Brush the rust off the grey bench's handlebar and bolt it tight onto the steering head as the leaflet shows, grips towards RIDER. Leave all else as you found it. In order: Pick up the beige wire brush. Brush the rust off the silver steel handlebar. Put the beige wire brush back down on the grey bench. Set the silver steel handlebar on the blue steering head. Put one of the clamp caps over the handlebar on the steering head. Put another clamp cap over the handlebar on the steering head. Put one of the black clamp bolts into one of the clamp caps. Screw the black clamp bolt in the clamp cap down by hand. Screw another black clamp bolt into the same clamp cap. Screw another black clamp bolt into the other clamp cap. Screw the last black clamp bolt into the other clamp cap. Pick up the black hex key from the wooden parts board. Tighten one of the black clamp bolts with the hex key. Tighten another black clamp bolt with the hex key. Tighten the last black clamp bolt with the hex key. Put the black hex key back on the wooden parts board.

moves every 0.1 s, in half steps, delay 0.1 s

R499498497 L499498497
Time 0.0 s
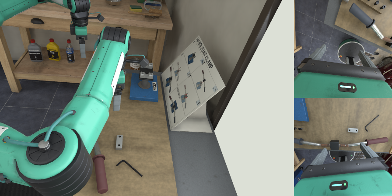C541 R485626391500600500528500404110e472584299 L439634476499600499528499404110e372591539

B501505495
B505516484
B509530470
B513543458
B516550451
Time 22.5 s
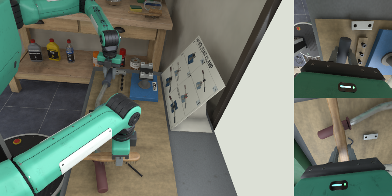C541 R499651341500600500490500599029e429596276 L471667473500600500599500490032e425602554

R540508404
R540514404
R539516406
R533522416
R528528431
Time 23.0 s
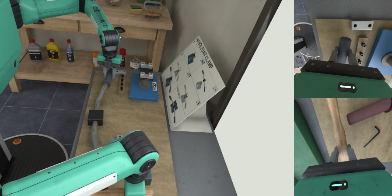C541 R510655315500600500489500599029e425599273 L471667473500600500599500490032e425602554

R516534461
R504538489498500499500
R499540502
R497536503500500500510 L498498499500500500520
R497524501500500500509
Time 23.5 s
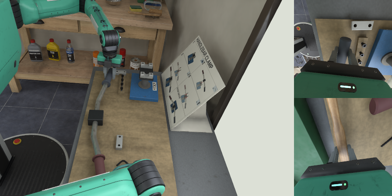C541 R513666308500600500489500599029e426603273 L471667473500600500599500490032e425602554

hold
hold
hold
hold
R497464501 L497476501
R494432504500500500507e499474497 L497454501
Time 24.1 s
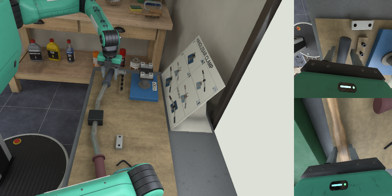C541 R513666308500600500489500599038e426602273 L471665473500600500599500489052e425602553

R471426522e489468494 L497446501
R448440541500502500507e478482484 L497450497500502500505
R435452552 L496456480500514500500
R427460557500502500507 L496462456500526500504
R422464560 L494472443499532502500
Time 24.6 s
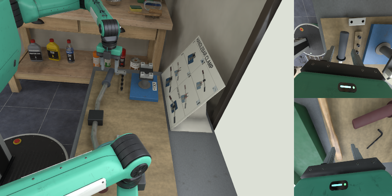C541 R500650318501600499490501600059e420597269 L471652468500600500598500479061e428596551

R424466560502504501508 L495478437500536500504
R421468563 L495484435500536500500
R418470565501502503506e494488498 L494488432500536500505
R420474565499502502500e498488499 L494492432500536500500
R420476565e501490503 L494492432500536500504e542494445
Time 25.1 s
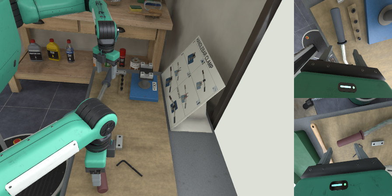C541 R479642335501600499493501600073e415594266 L470649449500600500585500448070e440594538

R418480565501502503500e505490504 L494494432500536500500e539492444
R418482565501504503500 L494496432500536500504
R416488566 L494500432500536500500
R420494565502502501500 L495500435500536500500
R426506559502502501500 L493504434500536500500
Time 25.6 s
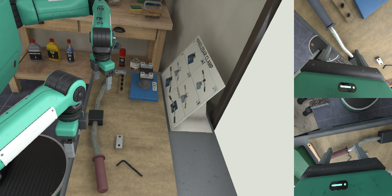C541 R458639352501600500495500600073e418592268 L468648430500600501562501422078e450593521

R438518550 L494506432500536500500
R462526531 L494508432498536499500
R485524512 L496510433498536499500e522500436
R497514503 L495514435500536500500e520502435
L493516440501534498500
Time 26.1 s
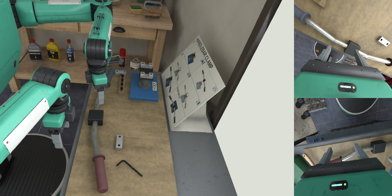C541 R450644358500600500495500600073e421593270 L467651412500600501532501405078e456594504

L495522454500528500500
L497522467500530500500
L497512484498558499500
L497502497500588500500
L497498503500604500500e499498502
